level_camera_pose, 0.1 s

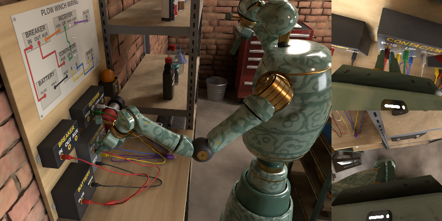R 310 376 1200, -34 94 2, 6 0 100, 6. L -264 656 828, -64 77 9, 15 1 99, 13. Base. Camera 794, 0 50 87, 100 0 0
R578594550466594502506500600006 L434664457436577509515501599013 B500500500

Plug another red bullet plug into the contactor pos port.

R578594550466594502506500600008 L432664457436576509515501599000
